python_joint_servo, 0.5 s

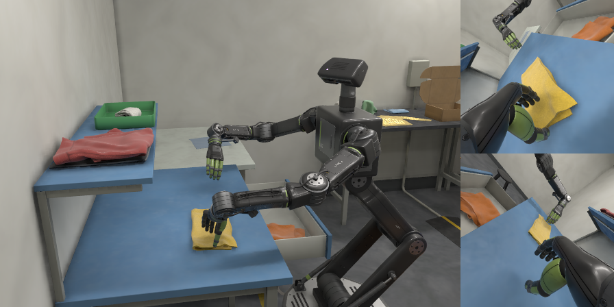R joints 60 41 -50 78 -76 72 108, 550 -166 904, 19 20 -96, -4 98 20, 57, tips 15 11 125, 21 83 125, 4 83 125, -13 83 121, -28 86 109. L joints 71 36 -59 37 110 -84 -103, 606 298 862, 20 -12 -97, 8 99 -11, 59, tips 15 -10 124, 21 -84 126, 4 -83 126, -13 -84 121, -28 -86 110. Torso joints 378. Base. Camera 725 1529 1574, -13 -94 -31, -99 15 -1
right.servo_j([1.045, 0.722, -0.881, 1.358, -1.322, 1.263, 1.893])
right.gripper.move(0.057)
right.move_thumb(0.015, 0.011, 0.125)
right.move_index(0.021, 0.083, 0.125)
right.move_middle(0.004, 0.083, 0.125)
right.move_ring(-0.013, 0.083, 0.121)
right.move_little(-0.028, 0.086, 0.109)
left.servo_j([1.236, 0.630, -1.031, 0.653, 1.917, -1.473, -1.805])
left.gripper.move(0.059)
left.move_thumb(0.015, -0.010, 0.124)
left.move_index(0.021, -0.084, 0.126)
left.move_middle(0.004, -0.083, 0.126)
left.move_ring(-0.013, -0.084, 0.121)
left.move_little(-0.028, -0.086, 0.110)
torso.move(0.378)
base.move(0.000, 0.000, 0.000)

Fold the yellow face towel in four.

right.move_index(0.021, 0.082, 0.125)
right.move_little(-0.028, 0.085, 0.109)
left.servo_j([1.217, 0.612, -1.019, 0.610, 1.922, -1.469, -1.844])
left.gripper.move(0.055)
left.move_thumb(0.015, -0.012, 0.124)
left.move_index(0.021, -0.083, 0.126)
left.move_middle(0.005, -0.082, 0.126)
left.move_ring(-0.013, -0.083, 0.121)
